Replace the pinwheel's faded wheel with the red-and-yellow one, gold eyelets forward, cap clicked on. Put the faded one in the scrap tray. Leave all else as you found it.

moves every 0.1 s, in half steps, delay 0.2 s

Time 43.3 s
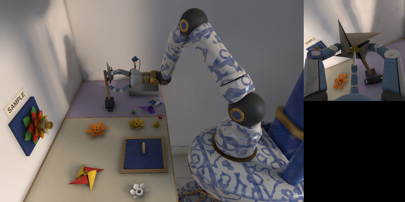C536 R450616460400500498499584555070t500456647i539523647m465520646e534544430

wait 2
R503500501
R506500500
R515500501
R524500502
R537498501
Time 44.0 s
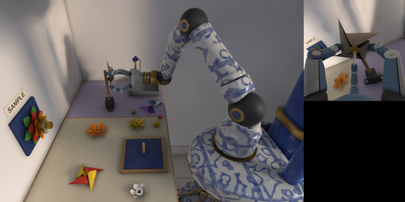C536 R450616460400500498499584555069t500456647i538523647m466519646e534544430

R547498500
R551498500i496495499
R552500502e514496503
R555500503
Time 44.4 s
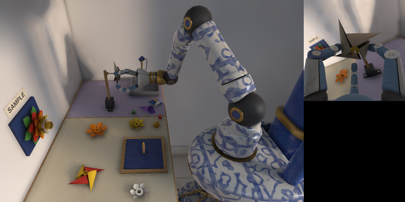C536 R459616460400500498499584555068t500457647i538523646m466519646e537542430

R553500506500498500500
R552500513503496497500
R545500518507492491500
R535500526512488485500
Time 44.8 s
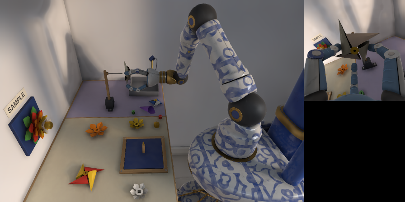C536 R471616461400501497499583555068t500457647i538523646m466519646e541541431

R526502529516484479500
R519502529518482474500
R513502529518482474500
R511502530518482474500i498495500
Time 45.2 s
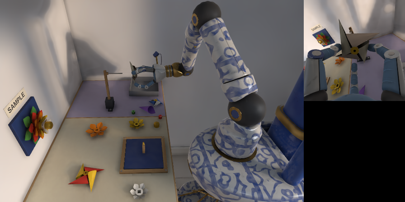C536 R478617467402515488504577563068t500457647i538523646m466519646e545539431

R510504533520482473500
R511504536520482473500
R511506536518482474500
R509508537520480473500
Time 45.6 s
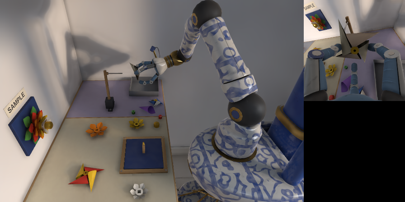C536 R481618473409536478508566575068t500457647i539522647m466519646e544538430

R509508537520482473500
R509510537520482473500
R509510537520482473500
R507512538520482473500
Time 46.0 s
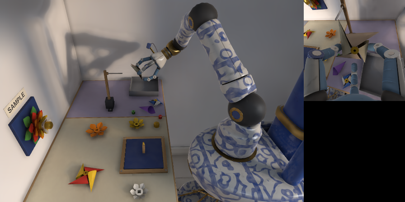C536 R484620482422557473509552585068t500458647i539522647m466519646e542540431

R507514538520482473500
R506516538520482473500
R506518538518482474500i496496499
R507520536520482473500
